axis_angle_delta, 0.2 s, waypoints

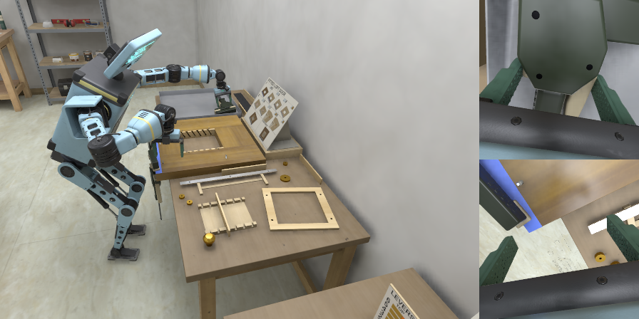R 413 -305 937, 0 0 -100, 100 -1 0, 110. L 673 520 846, 16 -4 -99, -96 -24 -15, 82. Base. Camera 663 -1544 1712, 5 84 -54, 100 -4 4

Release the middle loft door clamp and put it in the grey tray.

right position: 0.0 0.0 0.0
left position: -0.1 0.0 -0.3; rotation: -0.97 -0.24 0.10 0.6; gripper: 7.2
base: 0.0 0.0 0.0
